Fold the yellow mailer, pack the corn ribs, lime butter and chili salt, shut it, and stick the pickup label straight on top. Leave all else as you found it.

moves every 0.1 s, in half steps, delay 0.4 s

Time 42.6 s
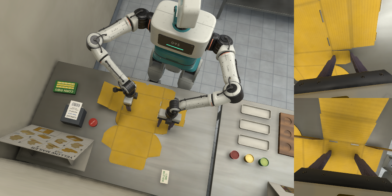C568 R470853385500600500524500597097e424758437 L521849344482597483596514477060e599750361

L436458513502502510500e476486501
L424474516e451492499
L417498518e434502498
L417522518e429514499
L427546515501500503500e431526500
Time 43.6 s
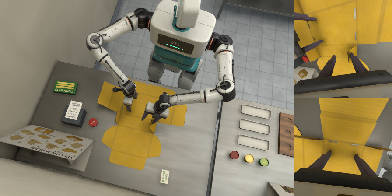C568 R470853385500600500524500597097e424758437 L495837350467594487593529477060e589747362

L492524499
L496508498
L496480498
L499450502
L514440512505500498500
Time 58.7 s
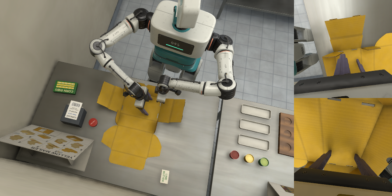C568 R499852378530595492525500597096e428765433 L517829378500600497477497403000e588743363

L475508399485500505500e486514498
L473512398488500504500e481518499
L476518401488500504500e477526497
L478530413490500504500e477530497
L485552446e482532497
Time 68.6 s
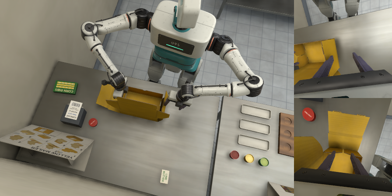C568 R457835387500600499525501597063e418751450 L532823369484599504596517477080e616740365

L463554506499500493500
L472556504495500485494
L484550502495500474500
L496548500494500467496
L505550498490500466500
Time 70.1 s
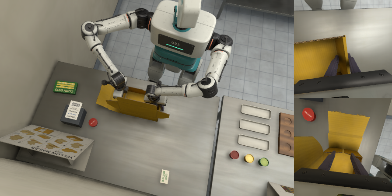C568 R457835387500600499525501597063e418751450 L516848373521598495595478477035e568749367

L506512496499500493490
L506512496500500496490
L506512496500500496490
L501512498500500496490
L501512498500500496490
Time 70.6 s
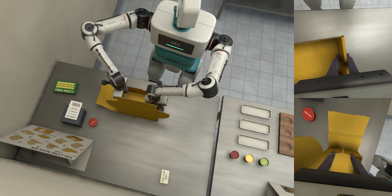C568 R457835387500600499525501597063e418751450 L517848373522597494595477477028e568749367

L501510498500500496490
hold
hold
hold
hold
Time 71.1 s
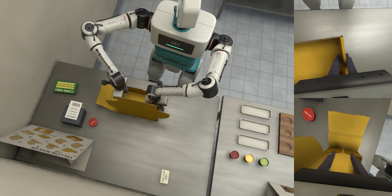C568 R457835387500600499525501597063e418751450 L518848373523597494594476477023e569749367

L499510497501500498500
L498510499503500508500
L498510499505500515490
L498508499506500518491
L498506499505500515492
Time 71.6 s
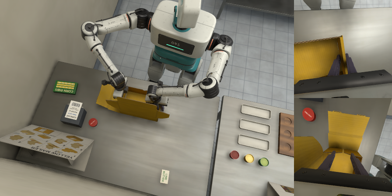C568 R457835387500600499525501597063e418751450 L518848373521598494595478477021e570749367

L498506499504500512500
L501506498504500506500
L501508498
L501512498
L501518498
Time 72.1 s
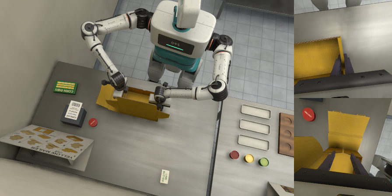C568 R457835387500600499525501597063e418751450 L517849373503600498597497476010e581749363

L503522497e496504500
L503524499
L503520499
hold
hold
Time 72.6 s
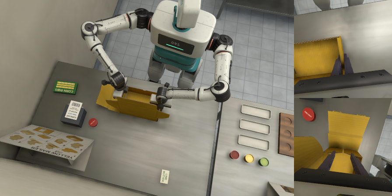C568 R457835387500600499525501597063e418751450 L516850373500600500597500476009e583750362

hold
L503512499500500500513
hold
L503510499
hold
hold
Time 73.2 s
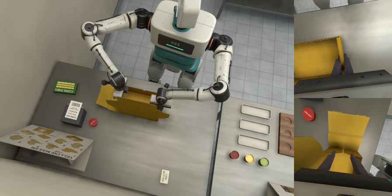C568 R457835387500600499525501597063e418751450 L516851373500600500597500476009e582750363

hold
R498508504 L496488498500500500511
R498482506503502499500 L496468498
R486462507502514501494 L498448499
R472454510500534500500 L500434500
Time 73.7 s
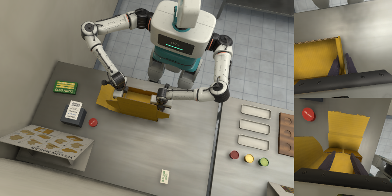C568 R457835387500600499525501597063e418751450 L517853373500600500597500476022e582751362

R460462514500550500486e490482535 L498430499500500500497
R453472515500558500500e489486537 L496436500
R449480514500560500478e490492535 L490454504
R446486515499562502500 L478478506501500498496
R444492516500562504492 L476500505
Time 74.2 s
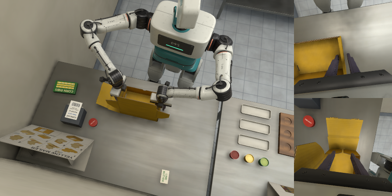C568 R454828389500600500537500593064e417749453 L517842373500600500597500476033e585746363

R441500517500560506500 L488514504
R438508513499560508493 L497522501
R436516513497560512500 L500528500e496508498
R432526513499560513492 L503532499e496508498
R430530512499560513500 L503532499502500501500
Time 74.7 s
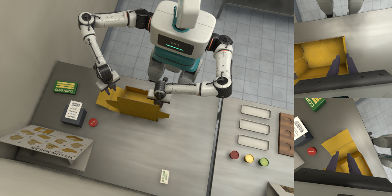C568 R439822393499600500582501557034e414747463 L513832374501600500597499476026e583741365

R435528510499556513495 L503530499
R445524508499548513500e499502502 L503528499
R461516505499532508500e501498498 L503526499
R482508501500514504500
hold
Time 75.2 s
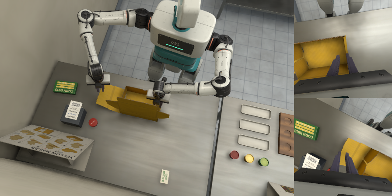C568 R421827397489599501599511502019e412750469 L512833374501600499597499476026e581741365

hold
hold
hold
hold
R500502496
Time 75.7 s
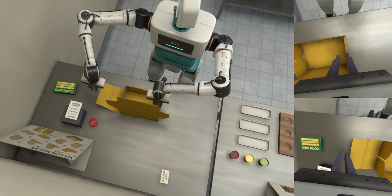C568 R413831399483598504596518476014e412750469 L512833374501600499597499476026e581741365

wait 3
R499536497
R502564496499500497503
R509540495498500495500
R520498493497500492512
R532470490497500486500
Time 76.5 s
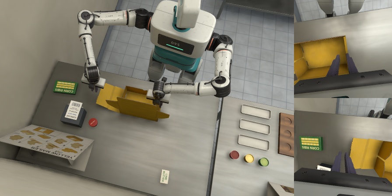C568 R413831399483598504596518477014e412750468 L512833374501600499597499476026e581741365

R545458486496500479525
R552454485494500474500
R559456483491500468530
R566464482493500471500e501492503
R571474480495500476510
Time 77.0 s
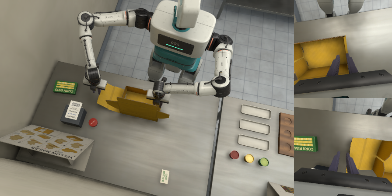C568 R416835398489599502596511476025e412753468 L512833374501600499597499476026e581741365

R571482480497500486500
R569492481
R566502482501500498500
R564510481
R559524483e509494467
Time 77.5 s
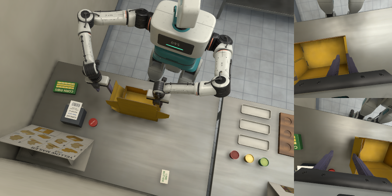C568 R433824394514599496596485476080e412751470 L512833374501600499597499476026e581741365

R552540485501500498491e510498465
R545550486502500501500
R540552486502498505484
R530552491504498517500
R513552495507500529488
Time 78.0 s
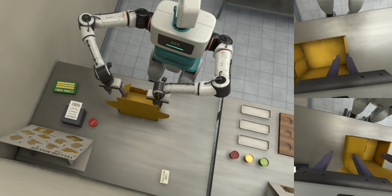C568 R451825389516599496596483476081e414749461 L512833374501600499597499476026e581741365

R501552498510500534500
R492552499510500534493
R485550500508500534500e540500439
R482542501507500529478e539500447
R487524501505500519500
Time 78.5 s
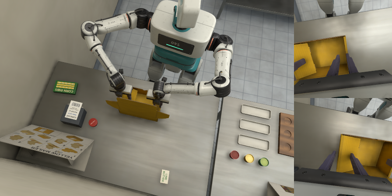C568 R461838387504600499597496476060e419750448 L512833374501600499597499476026e581741365

R491516501501500507490
R488516502502500505490
R487516501503500508490
R488516502503500508490
R488516502503500508490
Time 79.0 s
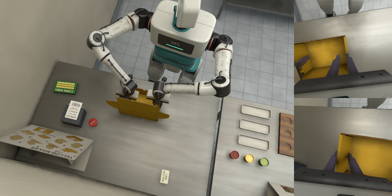C568 R458848388478597505595522477040e428749434 L512833374501600499597499476026e581741365

R488516502503500508490
R491518501502500505490
R494518500499500497490
R496518500499500487490
R498516499497500481490
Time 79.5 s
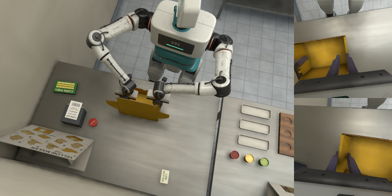C568 R457847388479598505595522477032e427750436 L512833374501600499597499476026e582741365

R500514500497500481490
R501512498498500484490
R501512498498500488491
R500514500500500496500
R501516498500500500500
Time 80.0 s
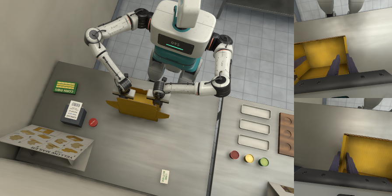C568 R457848388490599502597510476021e423751441 L512833374501600499597499476026e582741365

R503518499
R503522499
R503524499
R503522499
R503516499
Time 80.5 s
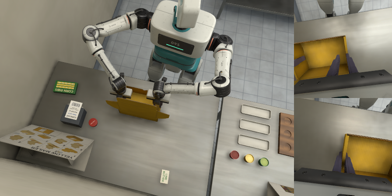C568 R457849388500600500597500476010e419754446 L512833374501600499597499476026e581741365

R503514499
hold
hold
R503510499501500498513
hold
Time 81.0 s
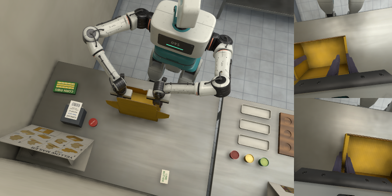C568 R457851388499600500597501476010e419755446 L512833374501600499597499476026e581741365

hold
hold
R499488497500500500511
R499468497
R497450497e496474514
R498438499e498466514
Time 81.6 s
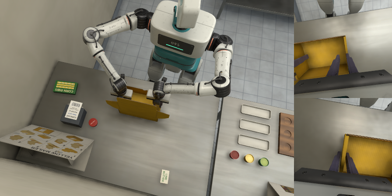C568 R457853388500600500597500476023e420756445 L512833374501600500597499476026e582741365

R501432498501500498497e498470514
R503436497e502470510
R510454496e506476500
R521478491502500501496
R521500491
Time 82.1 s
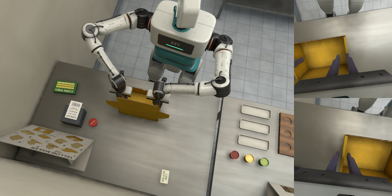C568 R457840388500600499597500476034e419750448 L512833374501600499597499476026e581741365

R513516495
R503526497
R499528497
R498532499
R498532499
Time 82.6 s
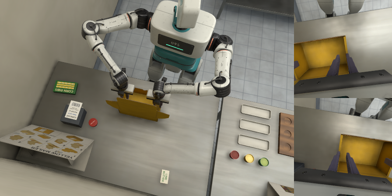C568 R461832387500600500597500476027e421745447 L512833374501600499597499476026e582741365

hold
hold
R496498500 L504494500502500501500
R488468504502494496508 L514466497500500500504
R455454514502478496500 L546452493494500504500
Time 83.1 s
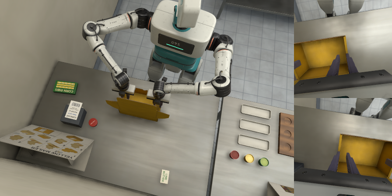C568 R462833387498600500597502476027e421746446 L512833374501600499597499476026e581741365

R423460529503462499518e473496560 L585460494489500506508e590458503
R400478537504452500500e472502568 L604478485485498505500e605464507
R391490539506448500529e475512565 L609488472484498502505e612478512
R387494538506446502500e479516561 L602494451483498504500e610492515
R385496537506444502540e485514552 L591496432481498503505
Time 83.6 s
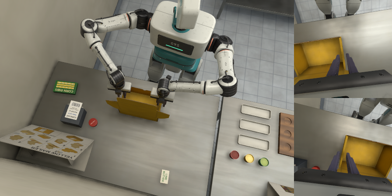C568 R454826389500600501599501488027e419745450 L520826373499600496597500476026e588737365

R384500534507440505500e489512541 L576498415482498501500
R383502532506440507533e492514536 L562502402482498501506
R382504525506438507500e494512530 L541502391480498502500
R382506523506436507511e496510520 L519502387480498502506
R381508522504434506500e496512520 L491504386477498503500
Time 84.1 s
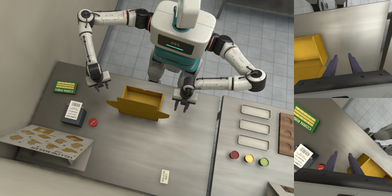C568 R424824399498600505592500538056e413748468 L547823361495598480597501478043e619733369

R381510522503434508512e497510518 L468506389477498503505
R381510520503436508500 L451504393477498503500
R384512519503440508504 L441502396474498505506
R398532516503454508500 L437504396476498505500e434514477
R419552512502470505500 L436504398476500505506e430516480
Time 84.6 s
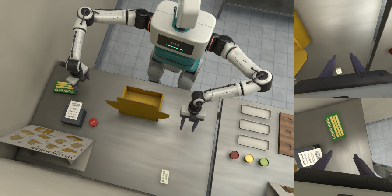C568 R391825406490599506554501584099e411752476 L552823330492592462598500479061e629737371

R443556507500486504500 L438504399476500505500e432526481
R464550504 L439510401478498506500e430536482
R482530501 L448530416482500506500e433542485
L458552433488500504500
L471556451493500501500
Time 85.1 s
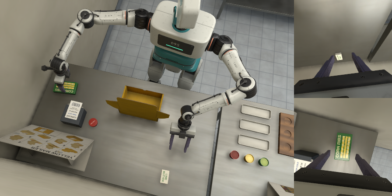C568 R364833412484599503514499599105e410756475 L537824302490582443598499481072e612741364

L480548470
L488528486
hold
hold
hold
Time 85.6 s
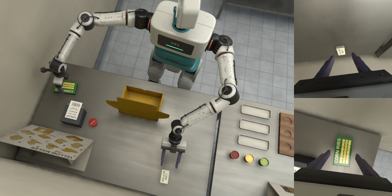C568 R361839412483598502513500599105e410758474 L526835282489575435598499482072e595753360

hold
hold
hold
L501500503
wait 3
R497522501
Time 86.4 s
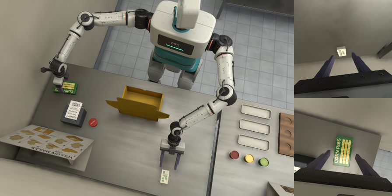C568 R361839412482598502514500599105e410758474 L525837281488574434598500482072e593756360

R495542502
R493546501500498500500
R493540501
R493536501
R494532500
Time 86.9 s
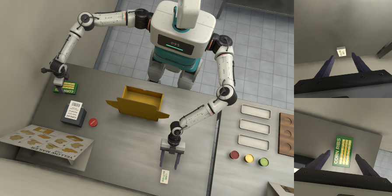C568 R360842412482598503514500599105e410759473 L525837282488574434598500482072e593756360

R498520499
hold
hold
R499498502500500500460
R499500502500500500460
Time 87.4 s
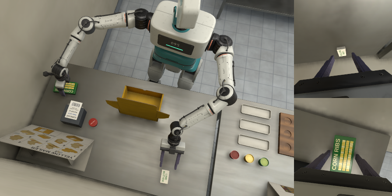C568 R358852412483598502513500599105e410763470 L525837282488574434598500482072e593756360

R500500500500500500460
hold
hold
R500500500500500500460
R500500500500500500490
R500500500500500500490
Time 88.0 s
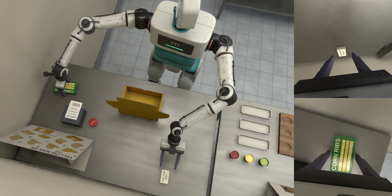C568 R358852412482598502513500599100e410764470 L525837282488574434598500482072e593756360

R500500500500500500490
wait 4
R500472500e500484504
R500444500e500472511
R508426497
R519420497
R533412494
R553410492501502498500
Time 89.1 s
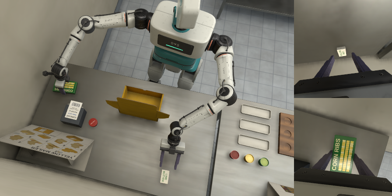C568 R358848412482598502513500599085e410762471 L525837282488574434598500482072e593756360

R582434484
R603464480500502500500e501482518
R614484480500504500500e502484512
R619494480501504498500
R619498478502504496500
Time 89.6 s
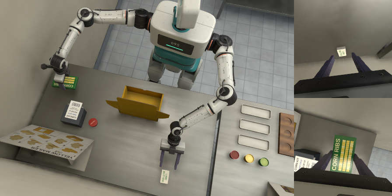C568 R368826411482598502514500599085e410755477 L525837282488574434598500482072e593756360

R619498478
R619500478501502498500e505486467
R618500475501504498500e509476458
R612500475501504498500
R604500474
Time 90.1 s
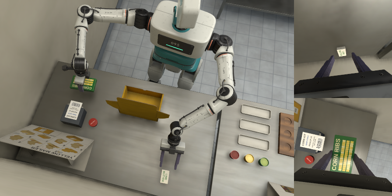C568 R400822405482598503517500599085e411751479 L525837282488574434598500482072e593756360

R599502474499502497500
R597502475
R595502474501502498500e525482435
R593502474500504500500e531482431
R594504472e535484430
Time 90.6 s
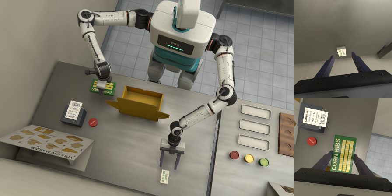C568 R430822398482598503519500598085e413747467 L525837282488574434598500482072e593756360

R592504471e539488432
R592502471501502498500e546490430
R593502474e550494432
R593502474498502499500e553496435
R589502472498502499500e558496439
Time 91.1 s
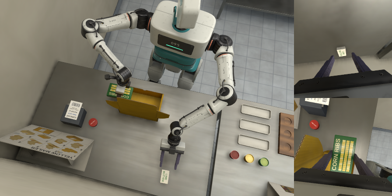C568 R457823391482598504522500598085e421743448 L525837282488574434598500482072e593756360

R576502478501502498500
R557500482
R530500491
R510498498498500499500
hold
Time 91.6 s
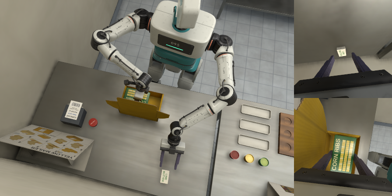C568 R482824384483598505524500597085e436741429 L525837282488574434598500482072e593756360

hold
R500526500
R501552498
R501564498
R500564500e505528487
